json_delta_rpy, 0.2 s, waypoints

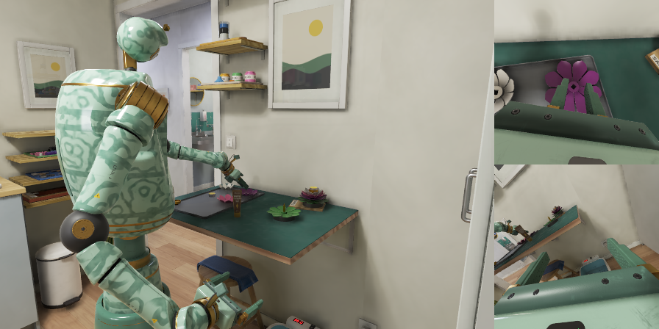R 252 -361 -8, 87 48 -7, 44 -84 -32, 110. L 600 425 60, 69 8 -72, 12 -99 0, 31. Base. Camera -46 -1071 474, 40 90 -18, 91 -41 0

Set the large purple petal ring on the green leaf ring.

{"right": {"position": {"x": -0.1, "y": 0.0, "z": 0.0}}, "left": {"position": {"x": 2.1, "y": 1.0, "z": -4.5}, "rotation": {"roll": 0.0, "pitch": -0.5, "yaw": 0.5}}, "base": {"forward": -0.1, "left": 0.0, "turn_left": 0.0}}
